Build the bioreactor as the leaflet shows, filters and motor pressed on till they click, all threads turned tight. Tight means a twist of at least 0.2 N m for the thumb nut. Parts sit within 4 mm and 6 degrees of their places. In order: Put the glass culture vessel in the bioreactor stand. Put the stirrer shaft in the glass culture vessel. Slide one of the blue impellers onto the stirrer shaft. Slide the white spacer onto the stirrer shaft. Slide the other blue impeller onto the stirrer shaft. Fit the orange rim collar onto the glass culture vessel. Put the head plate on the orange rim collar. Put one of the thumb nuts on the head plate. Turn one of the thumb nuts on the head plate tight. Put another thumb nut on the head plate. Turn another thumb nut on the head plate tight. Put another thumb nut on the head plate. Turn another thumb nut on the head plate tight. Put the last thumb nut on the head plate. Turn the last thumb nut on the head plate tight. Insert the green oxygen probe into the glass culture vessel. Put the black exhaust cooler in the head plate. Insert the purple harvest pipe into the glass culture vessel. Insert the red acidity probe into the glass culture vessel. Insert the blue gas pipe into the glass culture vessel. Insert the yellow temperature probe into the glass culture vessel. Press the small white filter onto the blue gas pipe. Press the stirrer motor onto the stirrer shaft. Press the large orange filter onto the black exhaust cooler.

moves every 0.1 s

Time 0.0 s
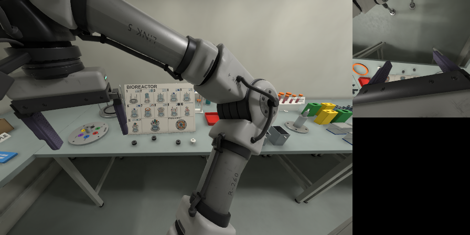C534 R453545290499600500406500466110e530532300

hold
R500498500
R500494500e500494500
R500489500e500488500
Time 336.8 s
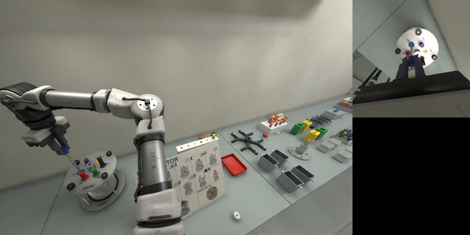C534 R384595325498600499503501600016e474550322

R500528499
R500538500
R500545499
R501547499
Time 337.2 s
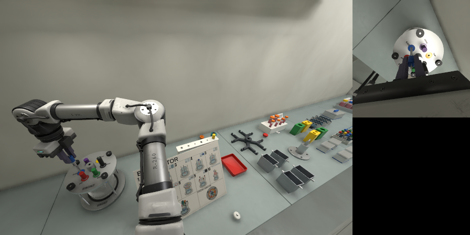C534 R384610325498600499504501600016e474557325

R501543499
R501536499
R501525499
R501515499
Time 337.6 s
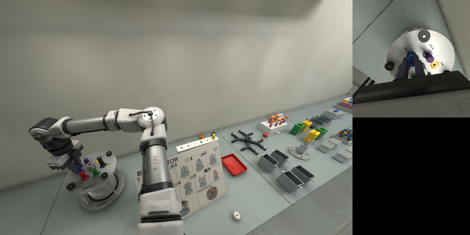C534 R384626325498600500504500600016e475564327

R501506499
hold
hold
R500500500500500500500
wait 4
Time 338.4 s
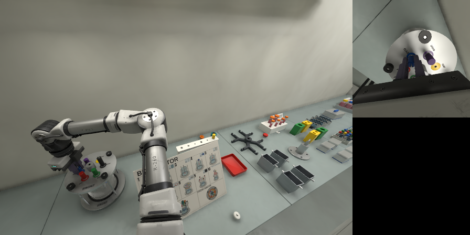C534 R383627325498600500504500600016e475564327

hold
hold
hold
R500500500500500500511
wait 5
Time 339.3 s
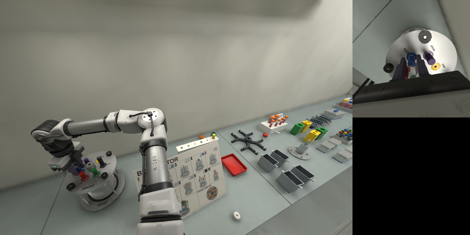C534 R383627325498600500504500600027e475564327

hold
hold
hold
hold
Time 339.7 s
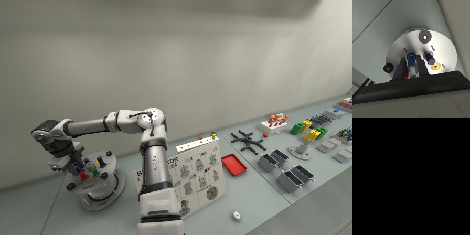C534 R383627325498600500504500600027e475564327

R500498500
R500497500500500499500
hold
hold
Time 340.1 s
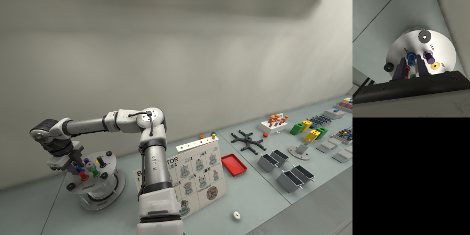C534 R383627325499600500504500600027e474564327

R500499500
R501494499
R503486500499500500505
R510474503499501500500
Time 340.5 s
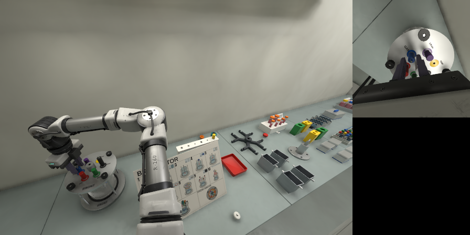C534 R385622325499600499504501600027e475563327

R518464507500503500500
R528465510501506500500
R536472513500508500500
R545483516500509500500
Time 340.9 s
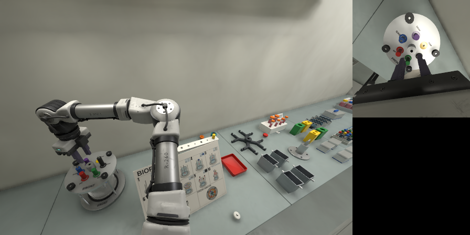C534 R398609330498600500513501599032e486555326

R552491519500510500500
R557495521499511499500
R560496522499512499500
R561497522500512499500
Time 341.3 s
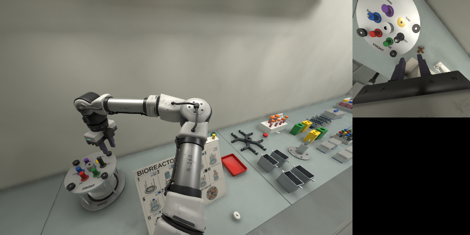C534 R423607339498600500530501596032e509553323

R562497522500512500500
R562497522500512500500
R561498522500513499500
R561497522500513499500
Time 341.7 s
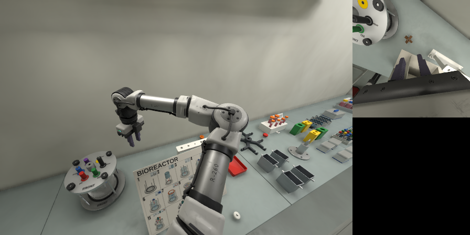C534 R449606348499600500547501588032e531553314

R561497522500512499500
R561497522500512499500
R561498522500512499500
R561498523500512500500
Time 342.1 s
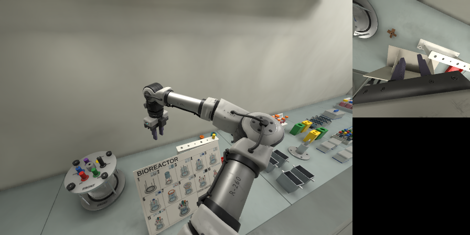C534 R476604357499600500562500578032e546554303

R561498523500512500500
R562497522500512499500
R562497522500512499500
R561497522500512499500
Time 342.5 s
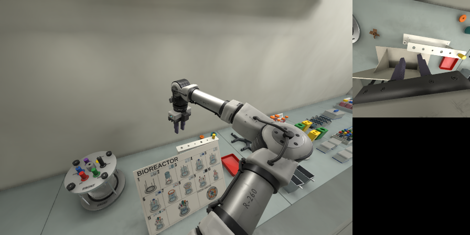C534 R503603367499600500575501566032e555556295

R561498523500513499500
R561498522500513499500
R561497522500512499500
R561497523500512500500
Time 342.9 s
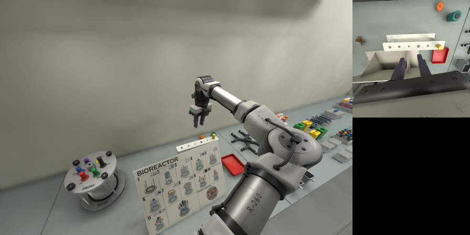C534 R530602376499600500586501551032e557557292

R560499522500512500500
R555505520500511499500
R546513517500509499500
R530524512500506499500
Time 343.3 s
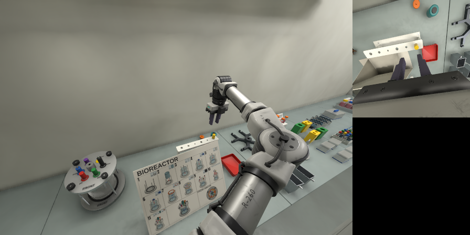C534 R552605384499600499593501537032e556560295

R516532507501503499500
R506528504
R501518501
R499509500
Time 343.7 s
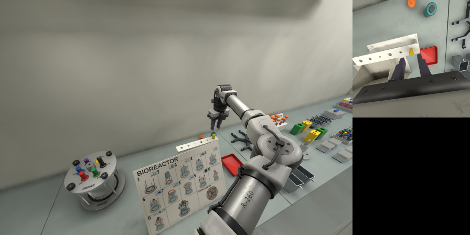C534 R554615385500600500594500535032e558566296

R499505500
hold
hold
R500500500
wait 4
R500501500
hold
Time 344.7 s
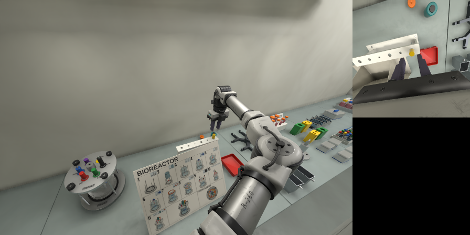C534 R554616385500600500593500536032e558566296

R500501500
hold
hold
R501504499
R501510499
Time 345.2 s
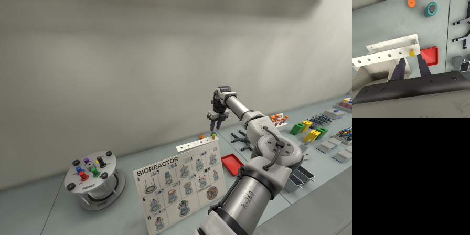C534 R554617385500600500593500536032e558567295

R502517499
R502522499
R501524499
R499523499
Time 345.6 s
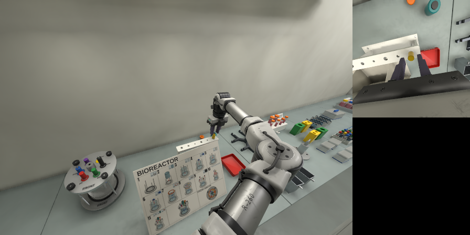C534 R555626385500600500593500535032e559571295

R500518499
R500513500
R500506500
hold
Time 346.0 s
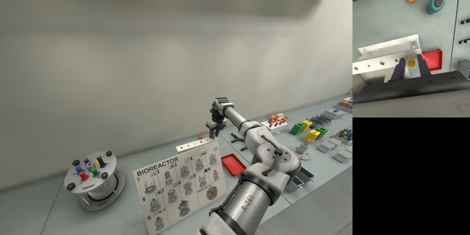C534 R555632385500600500594500535032e560574295

hold
R500499500500500500468
R500500500
hold
hold
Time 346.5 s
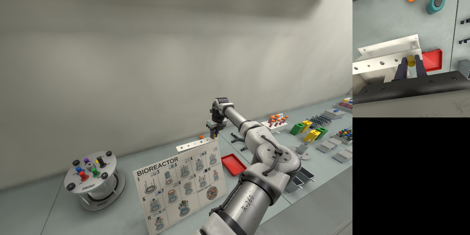C534 R555632385500600500594500535018e560573295

hold
hold
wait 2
R500493500
R500483500
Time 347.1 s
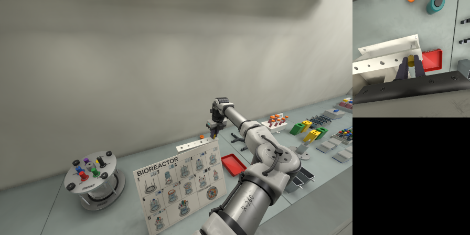C534 R555631385500600500594500535016e560573295

R500467500
R501454500
R501443501
R500439501
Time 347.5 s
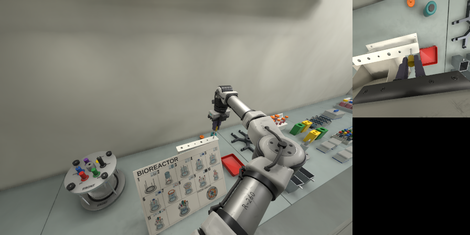C534 R555612385500600500593500536016e558564295

R496441499
R489447497499501499500
R475462493
R461477489500501500500
